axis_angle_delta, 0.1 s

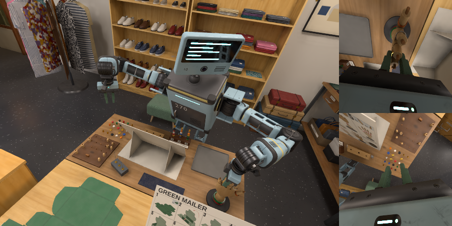R 429 -389 1119, 0 0 -100, 76 -65 0, 26. L 440 381 971, 1 -13 -99, 99 11 0, 22. Base. Camera 998 307 1703, -71 -36 -60, -51 85 10

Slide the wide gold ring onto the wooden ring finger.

right position: 0.0 0.0 0.0
left position: 0.0 0.0 0.0; gripper: 3.7
base: 0.0 0.0 0.0
